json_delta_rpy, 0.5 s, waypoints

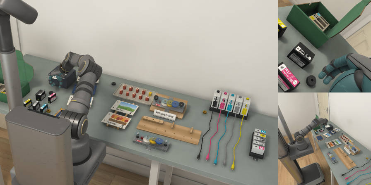R 510 349 75, -1 -1 -100, 10 99 -1, 32, tips 13 17 104, 20 62 105, 6 62 105. Base. Camera -894 -551 1166, 79 24 -56, 33 -94 7

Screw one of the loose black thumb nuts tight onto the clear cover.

{"arm": {"position": {"x": 1.9, "y": 36.7, "z": -36.0}, "rotation": {"roll": 0.2, "pitch": -0.2, "yaw": 4.5}, "thumb": {"thumb_x": 0.1, "thumb_y": -0.3, "thumb_z": 0.1}, "index": {"index_x": -0.1, "index_y": -0.1, "index_z": 0.0}, "middle": {"middle_x": 0.0, "middle_y": -0.1, "middle_z": 0.0}}, "base": {"forward": -0.1, "left": 0.1, "turn_left": 0.0}}
